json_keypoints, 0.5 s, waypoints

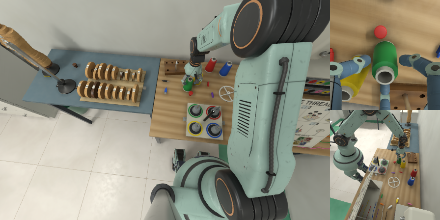R 494 115 89, -1 0 -100, 29 96 -1, 54, tips 0 -35 146, 31 18 146, -30 17 146. Base. Camera 29 216 740, 36 4 -93, 11 -99 0
{"arm": {"points": [495.0, 115.8, 208.5, 483.2, 79.9, 88.7, 505.0, 150.9, 88.3], "thumb": [0.0, -35.2, 146.4], "index": [30.5, 17.6, 146.0], "middle": [-30.3, 17.4, 146.5]}, "base": [0.0, 0.0, 0.000]}

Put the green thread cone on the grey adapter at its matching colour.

{"arm": {"points": [494.4, 115.6, 203.7, 484.5, 85.3, 83.8, 503.0, 145.3, 83.5], "thumb": [0.0, -29.5, 147.1], "index": [26.5, 14.7, 146.1], "middle": [-24.5, 14.5, 146.3]}, "base": [0.0, -0.1, 0.000]}
